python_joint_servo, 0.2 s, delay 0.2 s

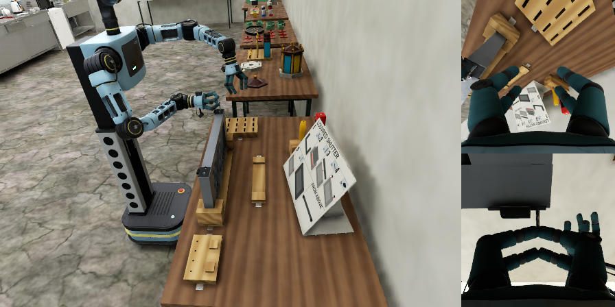R joints 16 22 -62 106 -64 -63 -4, 526 -51 292, 100 0 0, 0 100 0, 0, tips 19 -5 109, 19 6 108, -19 6 108, -19 -6 108. L joints 92 22 -99 72 93 -64 -86, 605 59 301, 22 -22 -95, 71 70 0, 57, tips 18 36 131, 19 -37 131, -19 -36 131, -19 36 131. Torso joints 801. Base. Camera 728 -1314 892, -11 80 -59, 99 9 -8
right.servo_j([0.278, 0.392, -1.084, 1.856, -1.115, -1.106, -0.070])
right.gripper.move(0.000)
right.move_thumb(0.019, -0.005, 0.109)
right.move_index(0.019, 0.006, 0.108)
right.move_middle(-0.019, 0.006, 0.108)
right.move_ring(-0.019, -0.006, 0.108)
left.servo_j([1.597, 0.392, -1.731, 1.249, 1.618, -1.123, -1.503])
left.gripper.move(0.057)
left.move_thumb(0.018, 0.036, 0.131)
left.move_index(0.019, -0.037, 0.131)
left.move_middle(-0.019, -0.036, 0.131)
left.move_ring(-0.019, 0.036, 0.131)
torso.move(0.801)
base.move(0.000, 0.000, 0.000)

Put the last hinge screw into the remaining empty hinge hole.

right.servo_j([0.278, 0.388, -1.086, 1.839, -1.123, -1.101, -0.054])
right.move_thumb(0.019, -0.003, 0.107)
right.move_index(0.020, 0.003, 0.107)
right.move_middle(-0.019, 0.003, 0.106)
right.move_ring(-0.019, -0.004, 0.106)
left.move_thumb(0.018, 0.037, 0.131)
left.move_middle(-0.019, -0.037, 0.131)
left.move_ring(-0.019, 0.037, 0.131)
